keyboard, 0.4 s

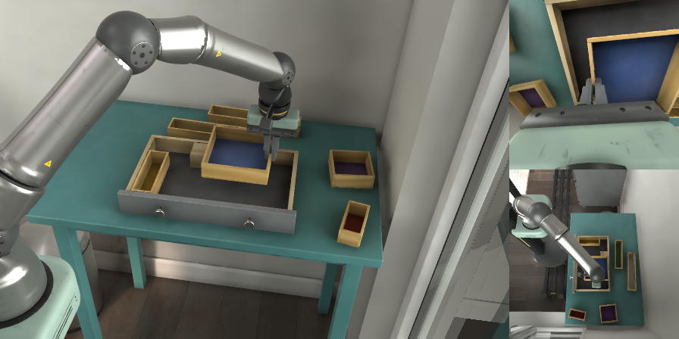R 68 786 999, 0 100 1, -99 0 14, 4. Camera 884, 2 64 77, 100 -4 0

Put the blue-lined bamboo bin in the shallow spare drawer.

> d1 f5 x4
